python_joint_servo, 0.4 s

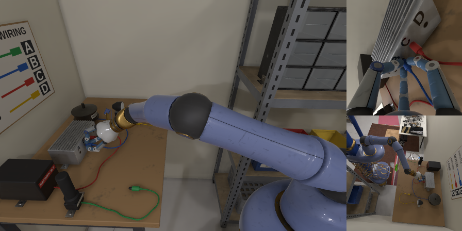R joints 6 69 -45 71 116 48 80, 761 -285 50, 80 1 -60, -60 0 -80, 12, tips 0 -10 144, 14 7 145, -15 7 146. Torso joints 485. Base. Camera 414 253 552, 1 -83 -55, -100 -3 2
arm.servo_j([0.105, 1.203, -0.782, 1.246, 2.031, 0.833, 1.397])
arm.gripper.move(0.012)
arm.move_thumb(0.000, -0.010, 0.144)
arm.move_index(0.014, 0.007, 0.145)
arm.move_middle(-0.015, 0.007, 0.146)
torso.move(0.485)
base.move(0.000, 0.000, 0.000)

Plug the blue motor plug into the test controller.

arm.servo_j([0.121, 1.217, -0.722, 1.350, 2.337, 0.919, 1.088])
arm.gripper.move(0.018)
arm.move_thumb(0.000, -0.013, 0.144)
arm.move_index(0.017, 0.008, 0.145)
arm.move_middle(-0.017, 0.009, 0.146)
